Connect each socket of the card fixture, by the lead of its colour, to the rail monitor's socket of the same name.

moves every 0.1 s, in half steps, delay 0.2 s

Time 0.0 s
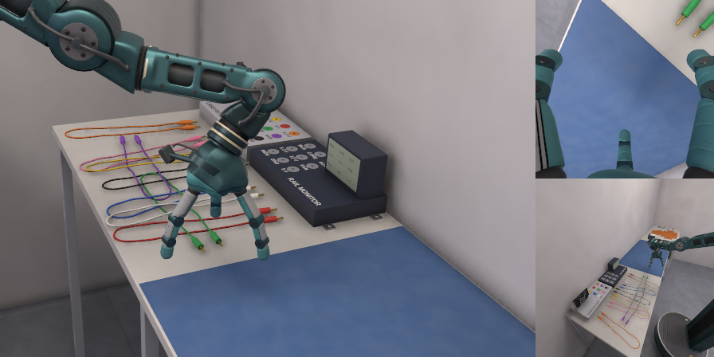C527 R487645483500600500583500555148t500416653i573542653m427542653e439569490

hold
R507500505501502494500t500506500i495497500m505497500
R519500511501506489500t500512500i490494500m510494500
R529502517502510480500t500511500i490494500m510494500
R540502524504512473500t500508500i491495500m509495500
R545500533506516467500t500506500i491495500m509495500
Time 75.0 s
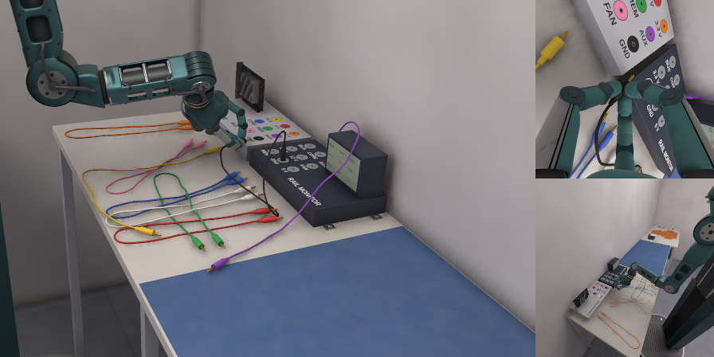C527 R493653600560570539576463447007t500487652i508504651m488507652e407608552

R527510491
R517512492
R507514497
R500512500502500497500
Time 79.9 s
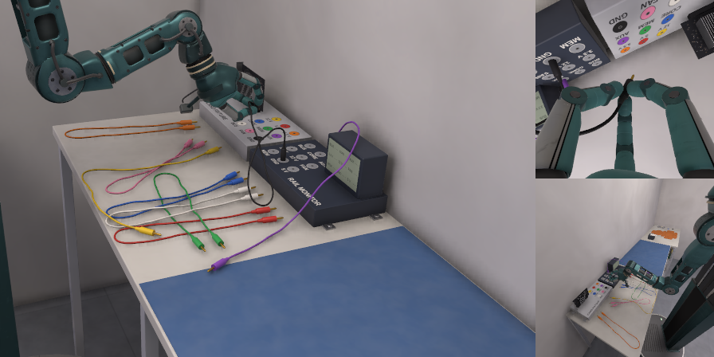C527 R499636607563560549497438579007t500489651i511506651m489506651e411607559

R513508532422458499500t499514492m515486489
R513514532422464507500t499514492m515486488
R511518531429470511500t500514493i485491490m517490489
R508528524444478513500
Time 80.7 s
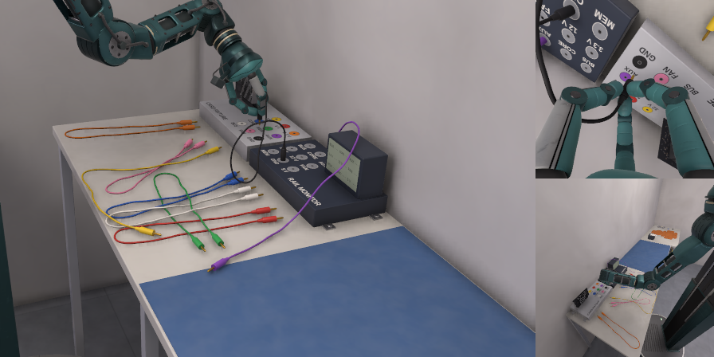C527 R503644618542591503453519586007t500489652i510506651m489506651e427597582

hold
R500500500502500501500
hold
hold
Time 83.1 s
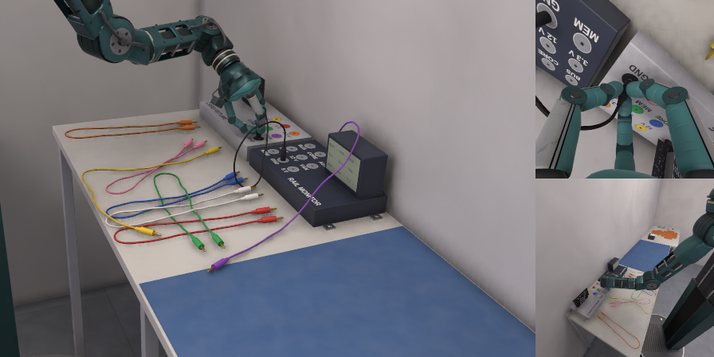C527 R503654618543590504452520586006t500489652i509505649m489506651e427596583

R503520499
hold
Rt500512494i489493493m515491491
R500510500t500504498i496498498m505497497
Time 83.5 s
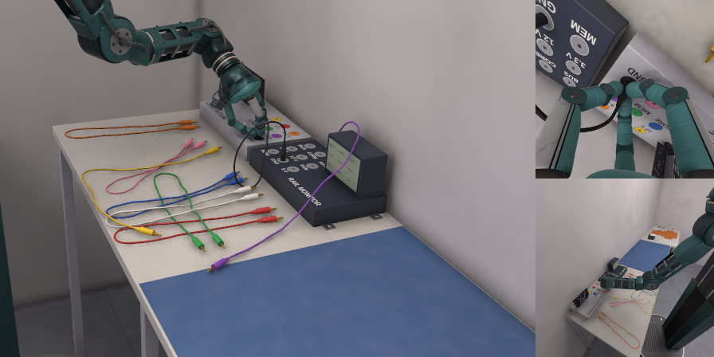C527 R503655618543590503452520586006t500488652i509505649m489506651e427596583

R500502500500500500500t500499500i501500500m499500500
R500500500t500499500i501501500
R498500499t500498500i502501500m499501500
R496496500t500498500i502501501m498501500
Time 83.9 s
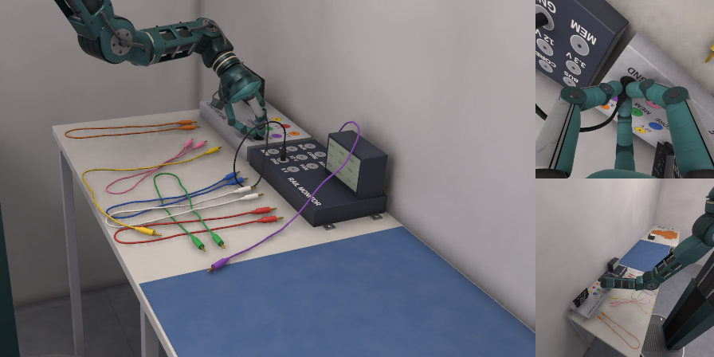C527 R503655618543590503452519586009t500487652i510506649m488507652e426597582

R493490500t500497499i503502500m498501499
R496476500i501501500m498501499
R494462498t500499500i499500500
R480448490t500498501i501501502m499501501
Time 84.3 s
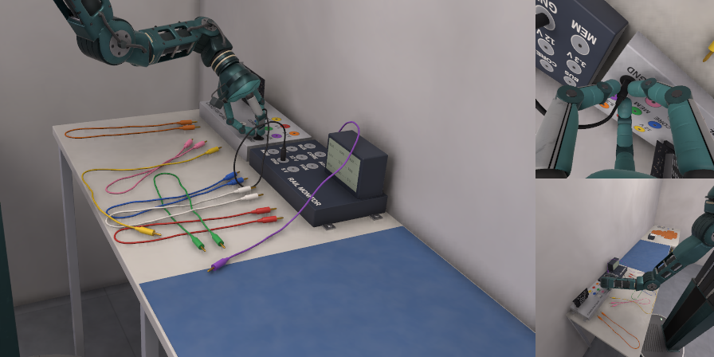C527 R502654618543590503452520586014t500484652i512507649m486508651e425597582

R460440477500502500500t500498501i503502502m499501501
R446438455504508500500m499501501
R444442432511516502500t500499500i503502501
R472464403524536506500t500499500i502501501
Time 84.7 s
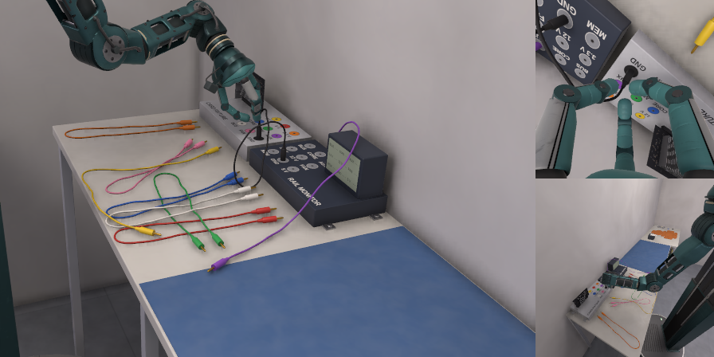C527 R496642614543590503453519586018t500482652i514508651m484509652e420601576

R506488377535556508500
R516500365543562504500
R505502363546562499500
R488504364548566493500
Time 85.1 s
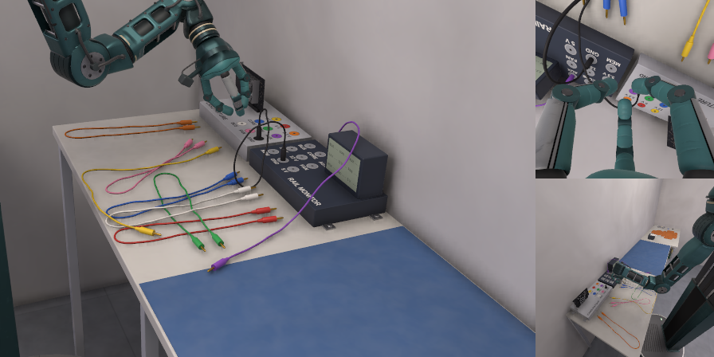C527 R491635596541591508475502597021t500481652i516509652m484509652e417605567

R474506367550570489500
R462508375548572488500
R454510384546576492500
R448514397545578493500
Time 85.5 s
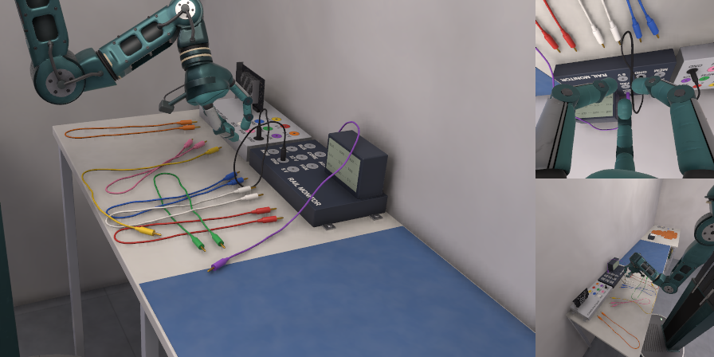C527 R489636564554582519527462588021t500481652i516509652m484509652e402608551

R442516410544580495500
R437520421543580497500
R431522429542580498500
R428524442540580500500
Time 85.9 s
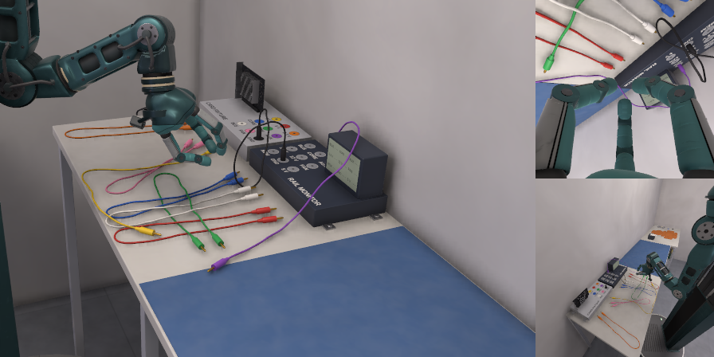C527 R479639544566574512561438549021t500481652i516509652m484509652e391608550

R429526452541580503500
R430528462542580508500
R431530470545578512500
R434534481546576511500
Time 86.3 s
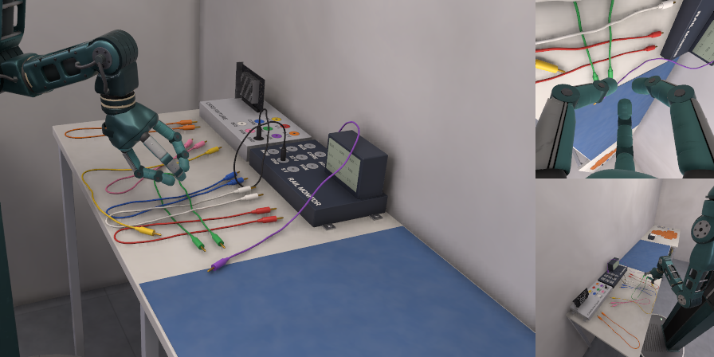C527 R464644531568573495572432486021t500481652i516509652m484509652e380606558

R438534489542572508500
R449532498533568512500
R462526504525558514500
R471522505524538504500
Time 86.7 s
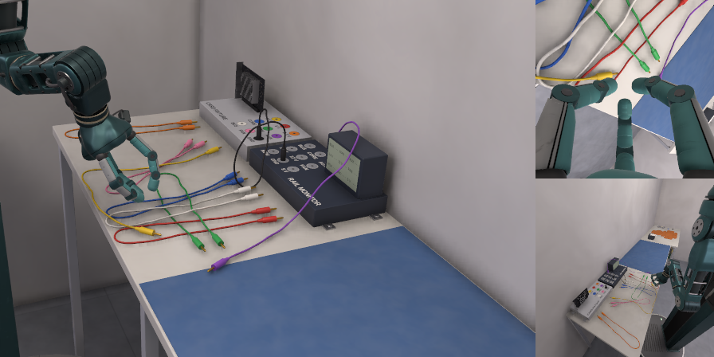C527 R449651526556581485552451430021t500481652i516509652m484509652e379605567

R478514500523522491500
R488508500514510490500
hold
hold
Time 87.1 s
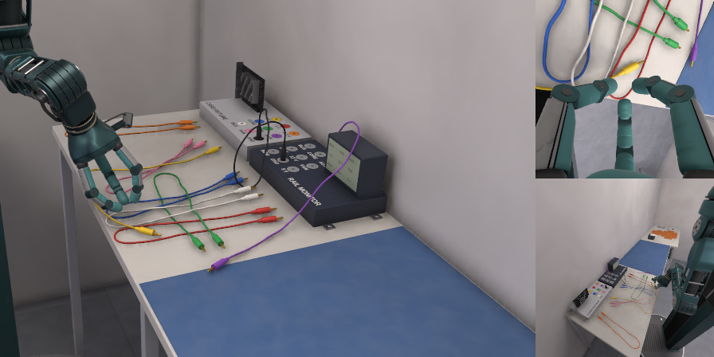C527 R442655526549586484527468409021t500481652i516509652m484509652e381604573

hold
R512506496499500494500t500501500i499499500m501499500
R523512494500502486500t500504498i496497498m504498498
R526514493502504478500t500501500i499500500m501500500
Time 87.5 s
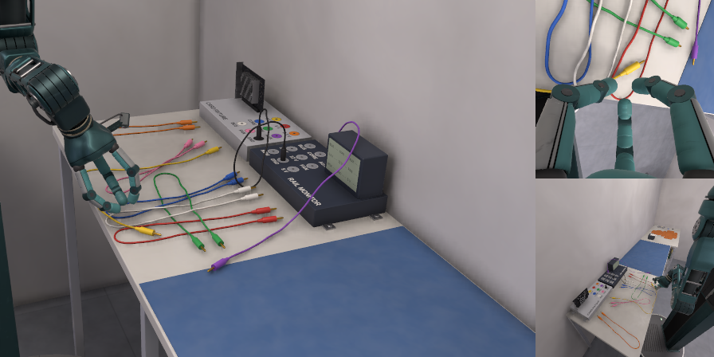C527 R442656526550585485526469408021t500481652i516509652m484509652e382603574

R524516492503504473500t500503499i496498498m504498498
R524520492500504474500
R526526493498506477500t500499501i501501501m499501501
R519528496497506486500t500501500i499499500m501499500
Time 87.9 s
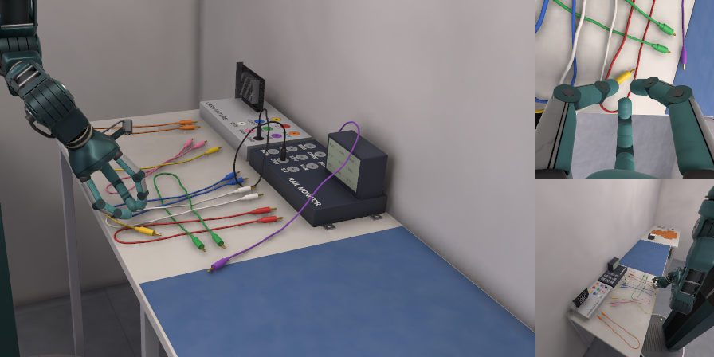C527 R447659525562577485519467408016t500483652i514508651m486508651e384603575

R511526498t500499501i502501502m498501502
R506520499t500502499i498499499m502499499
R503514499t500499501i502501501m498501501
R500508500
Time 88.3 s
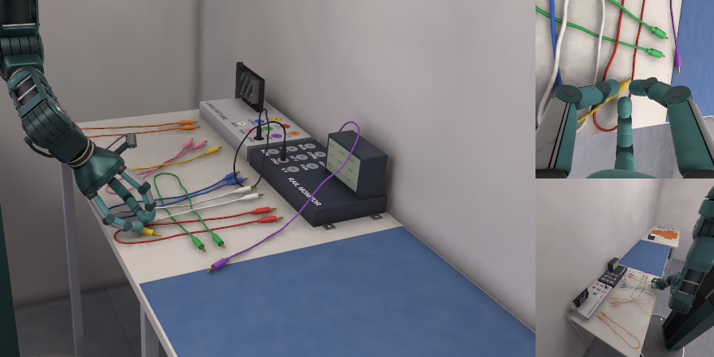C527 R452665524569570482512464408015t500484652i513508652m487508652e384604575

R500506500t500501501i500500501m500500501
R500506500t500505500i497498501m503498501
R500508500t500505500
R499508497t500499500i496498500m499500500
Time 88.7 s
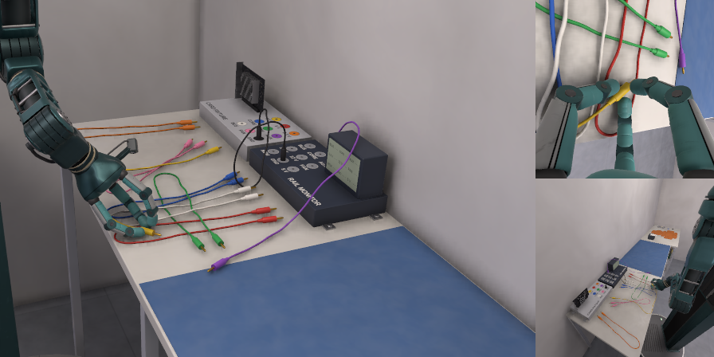C527 R452666524570570482512464408014t500485652i514508652m486508652e384604574

Rt500502499i497498498m504498498
R501508498t500503498i497498497m505497497
hold
R500500500
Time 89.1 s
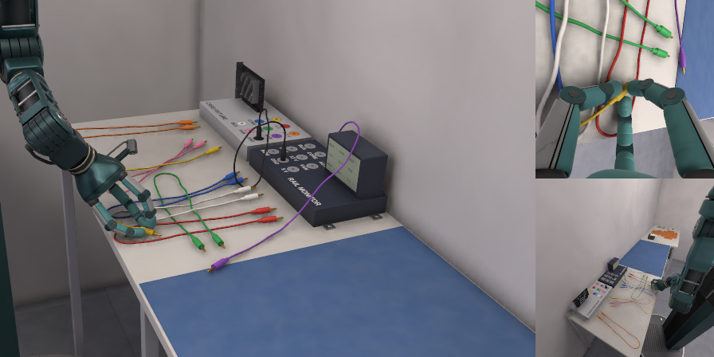C527 R452667524570569482512464408008t500487652i509505652m487507652e385604574

R500490500
R505478503
R510468507500498500500t500502499m504498498
R522466514500496500500
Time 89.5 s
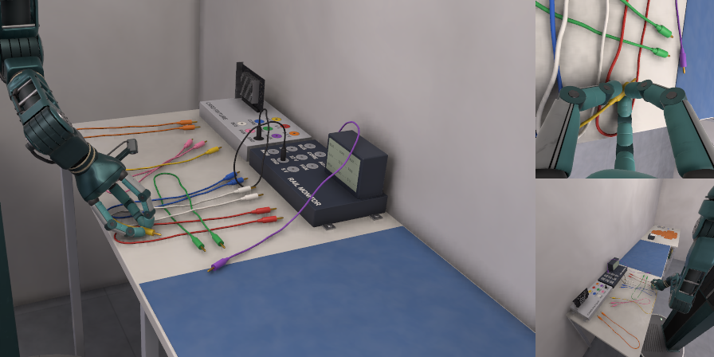C527 R452665524569570482512464408007t500487652i508504650m488507652e384604575

R534470522500492500500
R547480530500488500500t500503499
R559488538501482498500
R568490542501474498500
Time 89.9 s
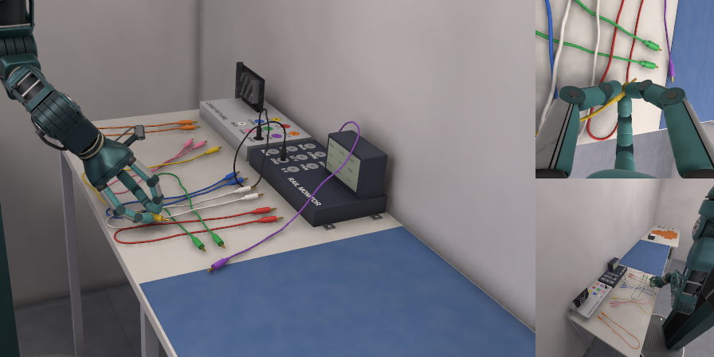C527 R457659527570570484515464408007t500487652i508504650m488507652e381604573

R575490546500466500500
R583490552500460500500
R590488556501456498500
R592488557501454498500
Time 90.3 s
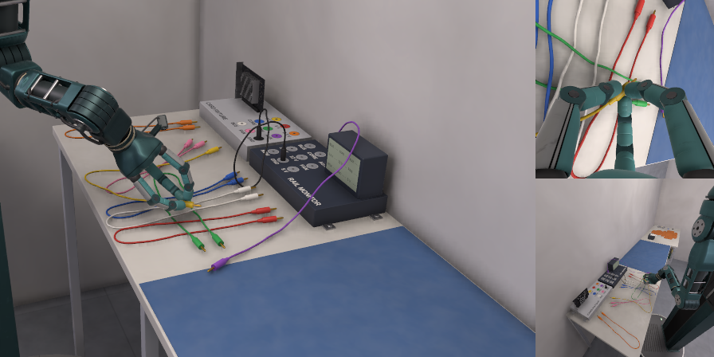C527 R471657536571570497531464412007t500487652i508504650m488507652e382606561

R590488556500456500500
R585488553502462501500m504497498
R578490548502470501500
R570492543500480500500
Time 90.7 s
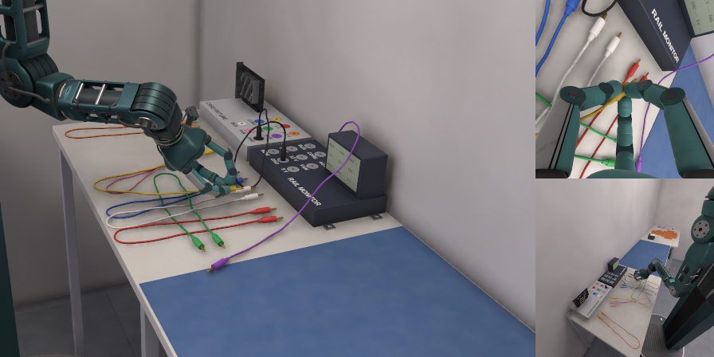C527 R493654550568570522560464429007t500487652i508504650m488507652e405608547

R561496537500488500500
R554498530500494500500
R547502526m503498499
R539508521
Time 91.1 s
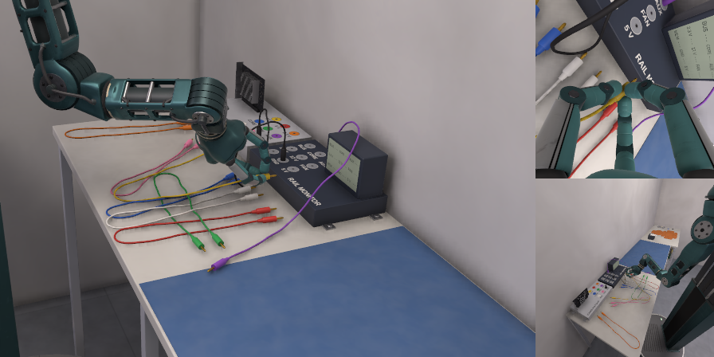C527 R506653559564570531569464437007t500487652i508504650m488507652e417606545

R529512514
R517514506
R506514502
R500512500502500497500
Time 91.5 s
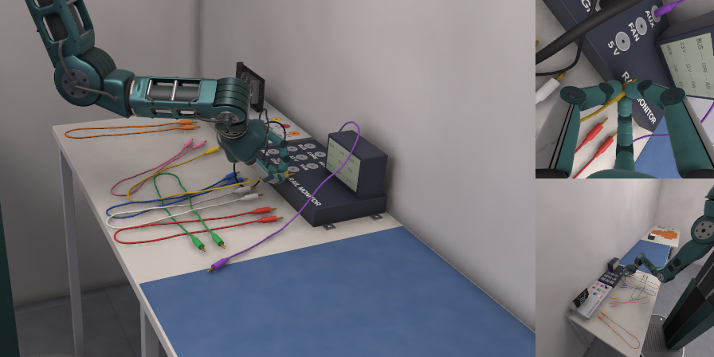C527 R515654564564570531570464438007t500487652i508504650m487507652e425604545

R500508500504500493500t500502499m503498498
R497508501503500492500t500501500m501499500
R498508499503500492500t500499500m499500500
R498510499504500493500t500498500i501501500m498501500
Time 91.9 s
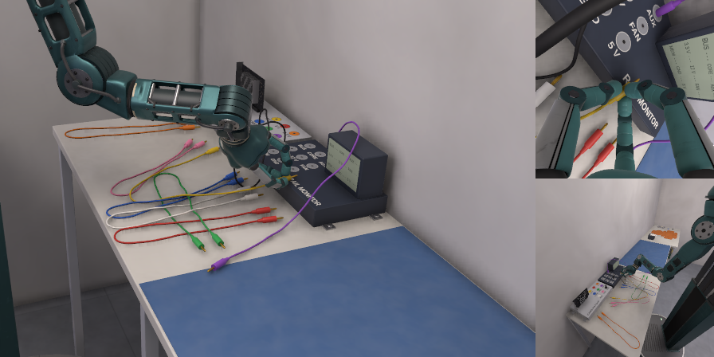C527 R516657564566567533569463437007t500487652i508505650m488507652e424604545

R498512499504500493500t500498500i502501500m498501500
R498512499t500498500i502501500m498501500
R498508499501500498500
R497506501
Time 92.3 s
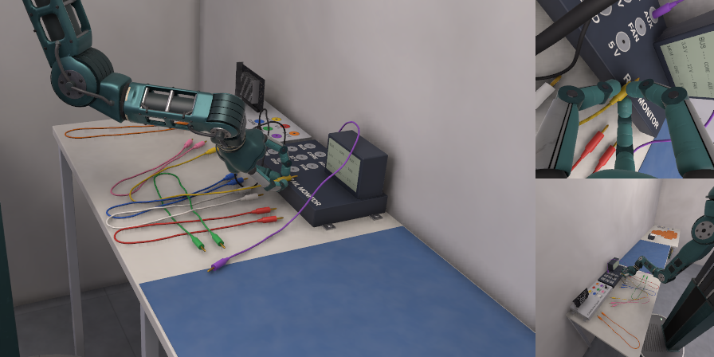C527 R515658564570563534567461437012t500485652i510506651m486508652e423605545

hold
Ri497498499
Ri496498498
hold
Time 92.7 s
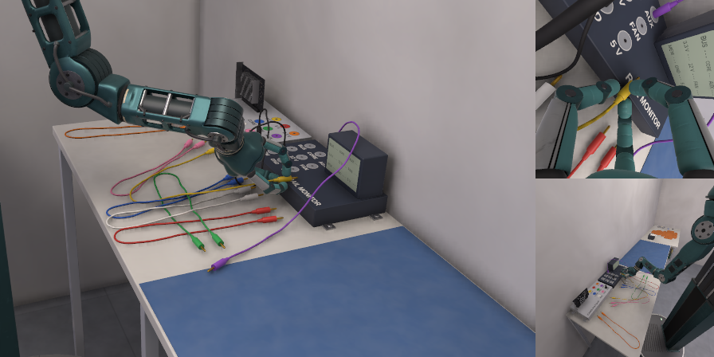C527 R515659563571562535566460436016t500484652i513507651m485509652e422605545

Ri495497498
Rt500502500i502501501m502499500
Rt500504500i503502501m504498500
Ri503502501m504498500
R500502500500500500500t500504500i502501501m505497500
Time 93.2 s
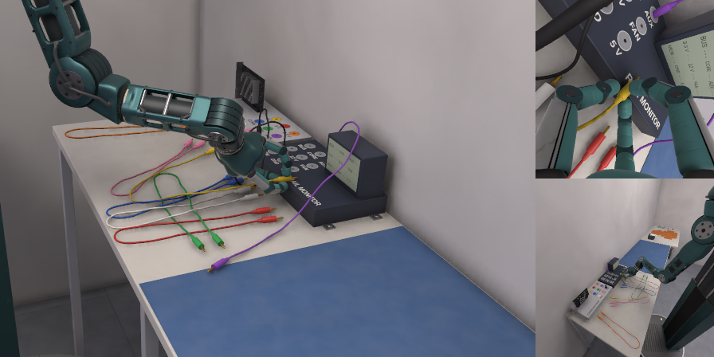C527 R515659564571562535566460436015t500485652i514508651m485508653e422605545

Rt500499500m502499500
Rt500504498i495497498m506497497
Rt500509495i488493494m512493492
Rt500513493i483490490m516491489
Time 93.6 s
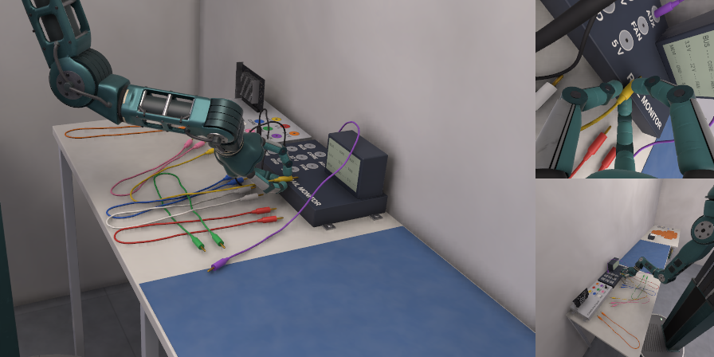C527 R515659564570562535566460436013t500487653i516509652m488507653e422605545

Ri483490490m516491490
R500500500t500512494i482490490m516491490
Ri483490490
R499500502
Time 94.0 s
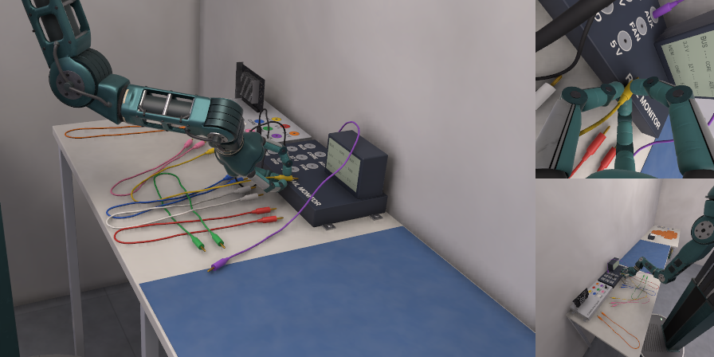C527 R515659564571561535566460436008t500490651i514508651m490506651e422605545

R499498502
R500492500
R500484500
R500470500
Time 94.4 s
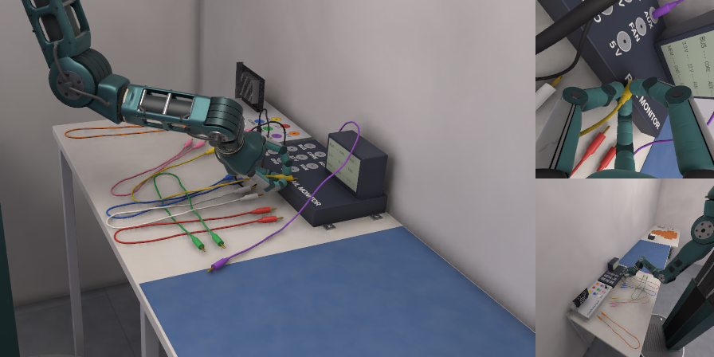C527 R515658564571562535566460436007t500490651i513508651m490506651e422605545

R500458500497498498500
R499450502485490486500
R497448505472482470500
R495450508457472460500
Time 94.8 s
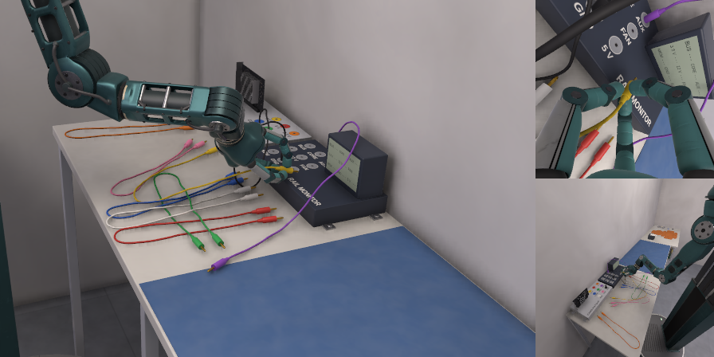C527 R515652564571562535566459437007t500490651i513507651m490506651e421605545

R497452512445464457500
R502458518439456458500
R507466526439452463500
R512478534437450469500
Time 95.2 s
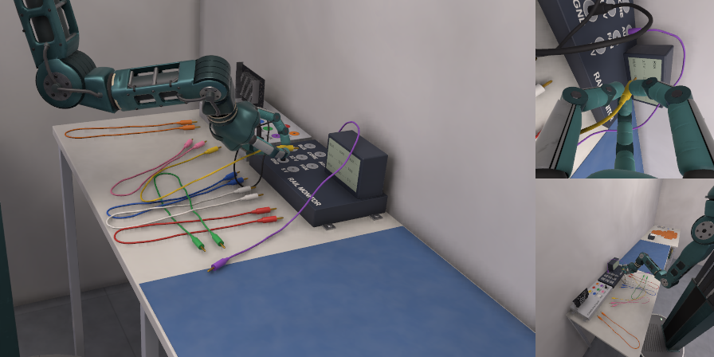C527 R514641565579552532561428467007t500490651i513507651m490506651e415607548

R515486536434450474500
R517492537432450480500
R515498539432448484500
R517500540432448487500t500512493m517490489
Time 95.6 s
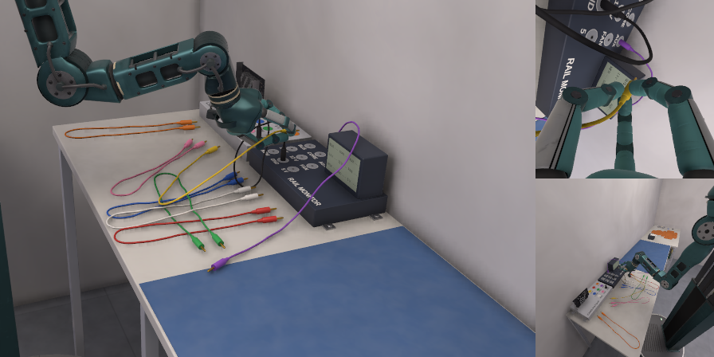C527 R517636572578549538542413526007t500490651i513507651m490506651e415607551

R517502540430450490500
R517502540429450495500
R519500541427450498500
R521502542427452503500
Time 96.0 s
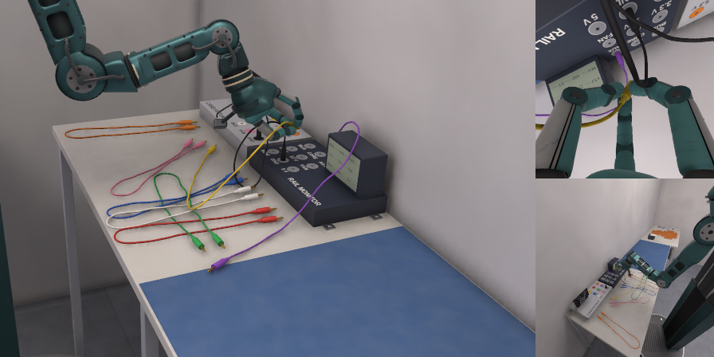C527 R520636580568562538513438577007t500490651i513507651m490506651e421605556

R521504545427456505500
R521512542429458514500
R520522539435464520500
R516532530449476520500
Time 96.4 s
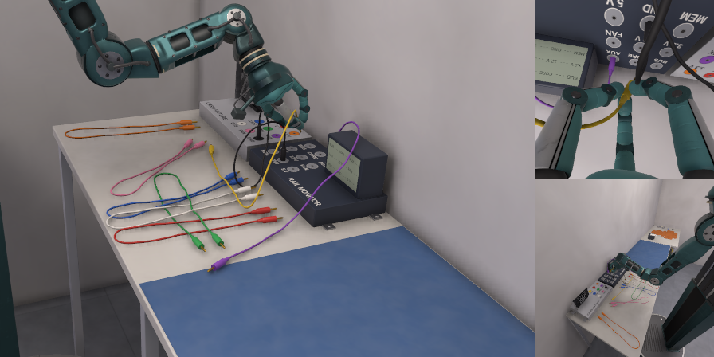C527 R524637589556580522481487597007t500490651i513507651m490506651e430601565

R510540521466486516500
R503542509485492509500
R500536504
R498522499
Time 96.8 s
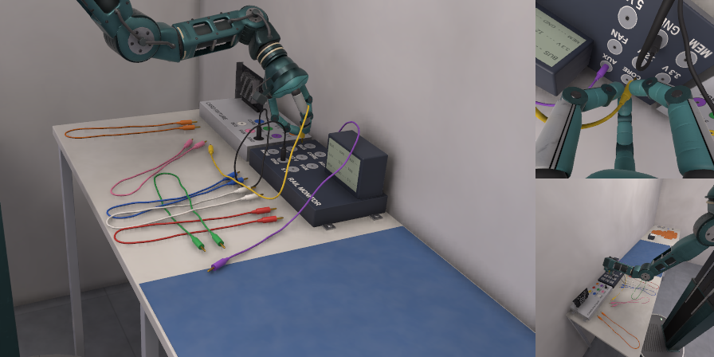C527 R527645596541591497460521589007t500490651i513507651m490506651e441591578

hold
hold
hold
R500500500500488500500
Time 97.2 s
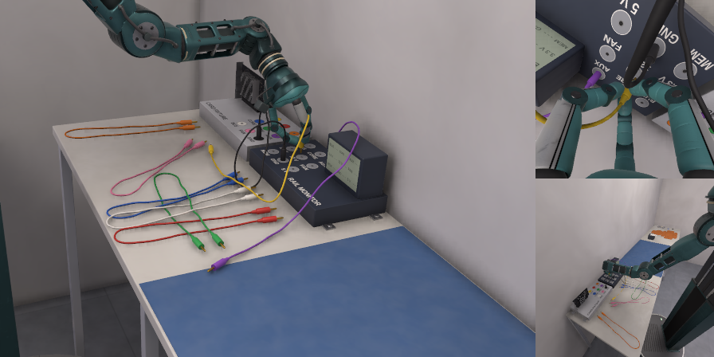C527 R527649596540591497460520589007t500490651i513507651m490506651e441591578

R499500497500476500500
R499500497500480500500
hold
hold
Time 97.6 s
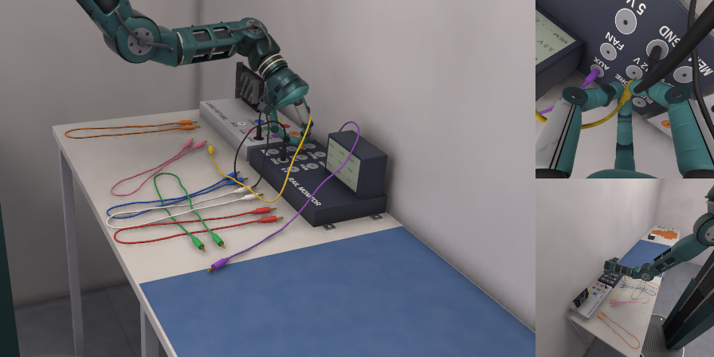C527 R527649596540591502450520584007t500490651i513507651m490506651e439594575

hold
R504504500488506504500t500513493i483490490m518490488
R507504500480510509500
R506502502484508506500
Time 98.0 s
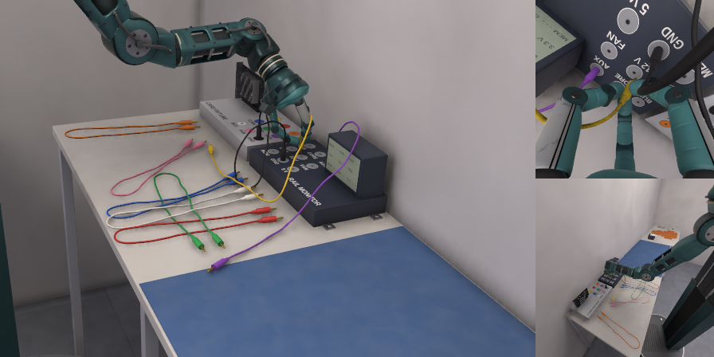C527 R527649595540592501449521584007t500490651i513507651m490506651e439594575

hold
R500506500i483490489
R500506500
R500508500
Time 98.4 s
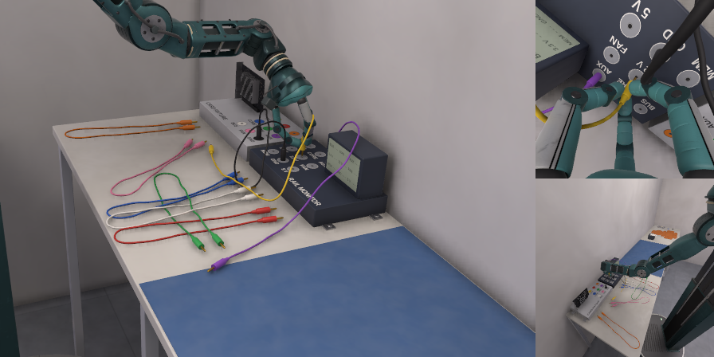C527 R528650595537593491452527584007t500490651i513507651m490506651e444588580

R500510500
R500510500
R500510500
R500512500
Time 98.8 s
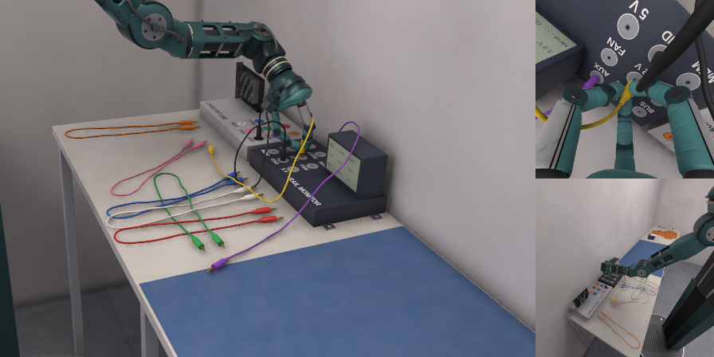C527 R528652595537593491453527584007t500490651i513507651m490506651e445587581

R500514500
R501514498
R500516500
R500518500
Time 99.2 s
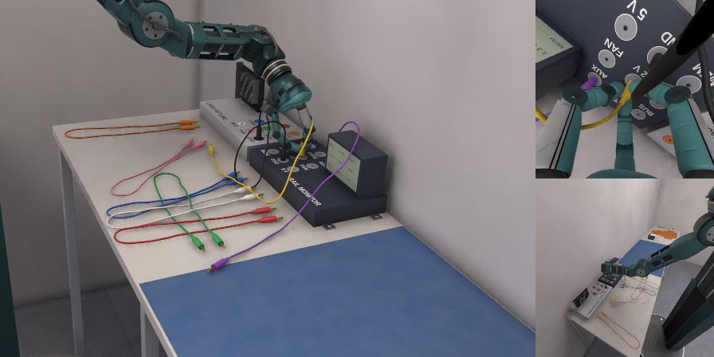C527 R528653595537593491453527584007t500490651i513507651m490506651e446587581

R500520500
R501522498
R501520498
hold
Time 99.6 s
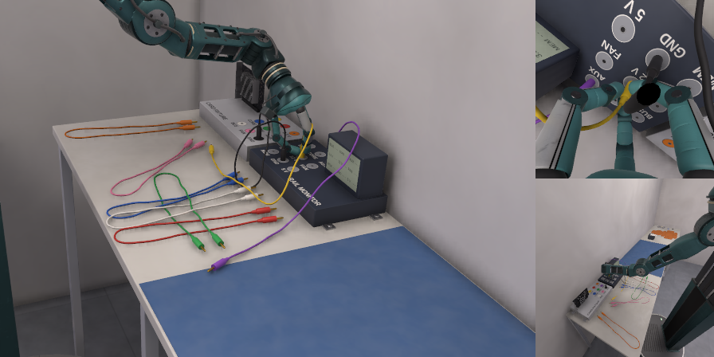C527 R528655595537592491453527584007t500490651i513507650m491505651e446586582

hold
hold
R500510500i483490491
R500502500500500500500t500508496i488493494m512493493
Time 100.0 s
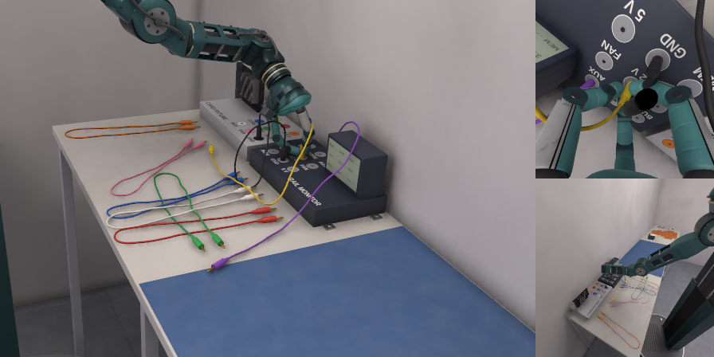C527 R528655595537592491453527584007t500490651i513507650m491505651e447585582

R500502500t500498499i497498499m501499498
R498502499t500491501i503502501m493504501
R496496500t500490502i504502502m492505502
R496490500t500492502i505503502m493504502
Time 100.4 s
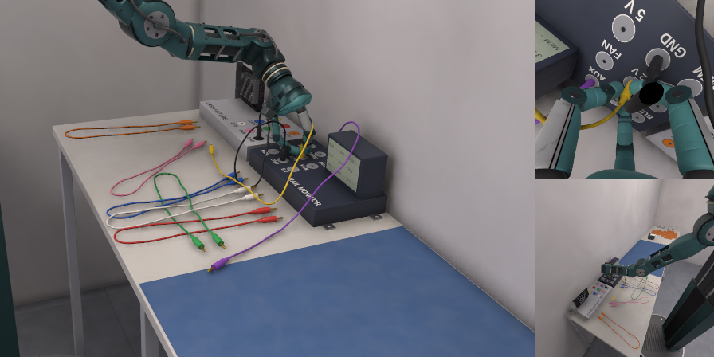C527 R528655595537593491453527584011t500487651i513508651m489507651e446586581

R496478500t500497500i503502501m497502501
R492464497501502498500i501500500
R482454491508504491500t500501500
R469452485521506483500
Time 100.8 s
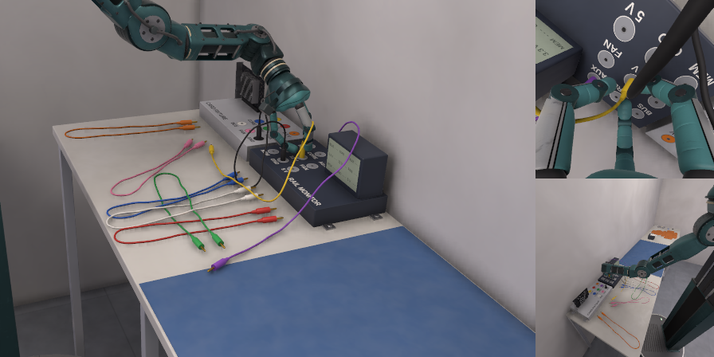C527 R527650595537592491453527584024t500480652i517510652m483510652e443589580

R454454480539514480500
R444458476552522479500
R432466484565526485500
R418472502575530494500
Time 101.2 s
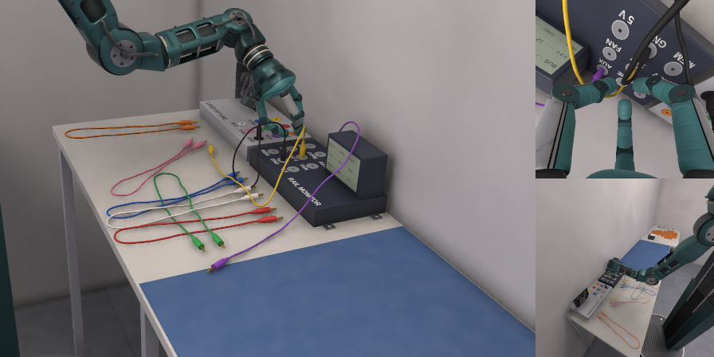C527 R518640592550586510465510593023t500480652i517510652m483510652e427601568

R410480518578532508500t500505500i496498500m504498500
R409490529579532522500
R409496537576530533500t500505500i496498500m504497500
R410498539573530542500t500505500i496498500m505497500
